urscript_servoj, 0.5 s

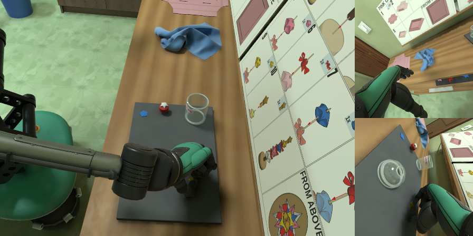R joints 35 67 -45 56 126 -37 -109, 533 -569 12, 40 -29 -87, 62 78 2, 1, tips 18 34 106, 19 56 108, 6 44 68, -10 41 60, -22 40 55. L joints 36 3 -43 121 -2 -114 42, 430 -7 208, 0 0 -100, -100 0 0, 96, tips 15 12 123, 21 -106 124, 4 -106 125, -13 -107 122, -28 -104 102. Torso joints 277. Camera 369 -799 538, 26 59 -76, 94 -33 6
servoj([0.6132, 1.1702, -0.7907, 0.9788, 2.2064, -0.6480, -1.9083]) # right
rq_move(254) # right
set_thumb([0.018, 0.034, 0.106]) # right
set_index([0.019, 0.056, 0.108]) # right
set_middle([0.006, 0.044, 0.068]) # right
set_ring([-0.010, 0.041, 0.060]) # right
set_little([-0.022, 0.040, 0.055]) # right
servoj([0.6321, 0.0484, -0.7420, 2.1033, -0.0384, -1.9934, 0.7268]) # left
rq_move(0) # left
set_thumb([0.015, 0.012, 0.123]) # left
set_index([0.021, -0.106, 0.124]) # left
set_middle([0.004, -0.106, 0.125]) # left
set_ring([-0.013, -0.107, 0.122]) # left
set_little([-0.028, -0.104, 0.102]) # left
set_torso([0.277])

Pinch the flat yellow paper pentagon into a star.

servoj([0.6565, 1.2611, -0.9739, 1.1625, 1.9579, -0.3523, -1.3696]) # right
rq_move(255) # right
set_thumb([0.018, 0.038, 0.104]) # right
set_index([0.019, 0.051, 0.106]) # right
set_middle([0.006, 0.044, 0.067]) # right
set_little([-0.021, 0.040, 0.054]) # right
servoj([0.6335, 0.0470, -0.7425, 2.1003, -0.0385, -1.9930, 0.7268]) # left
